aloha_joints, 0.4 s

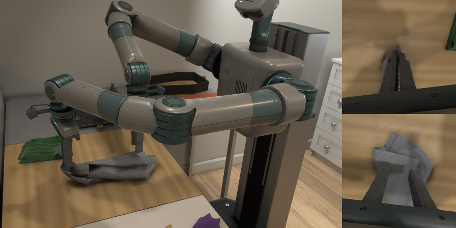R joints 115 16 -114 115 -74 66 93, 494 -18 844, 0 1 -100, 5 100 1, 43. L joints 92 9 -88 62 -86 88 -117, 731 4 837, -1 -9 -100, 18 -98 9, 4. Torso joints 555. Base. Camera 804 915 1423, -38 -82 -42, -92 40 6
[1.597, 0.160, -1.538, 1.081, -1.510, 1.544, -2.038, 0.03, 2.001, 0.285, -1.990, 2.002, -1.295, 1.146, 1.619, 0.34, 0.555, 0.000, 0.000, 0.000]

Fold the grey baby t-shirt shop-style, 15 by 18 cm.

[1.597, 0.160, -1.538, 1.082, -1.510, 1.544, -2.039, 0.00, 1.978, 0.230, -2.005, 1.973, -1.312, 1.122, 1.726, 0.34, 0.555, 0.000, 0.000, 0.000]
